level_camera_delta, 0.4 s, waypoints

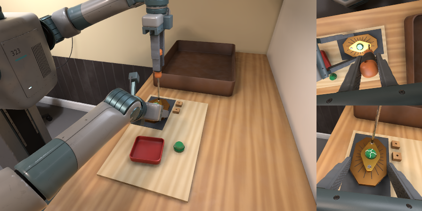R -29 427 561, 25 63 74, 95 0 -31, 88. L -5 270 624, 0 100 1, 33 -1 94, 33. Base. Camera 1256, -1 58 81, 100 2 0

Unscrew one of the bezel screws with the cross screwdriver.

R500500500500500500490 L498505503499379500467
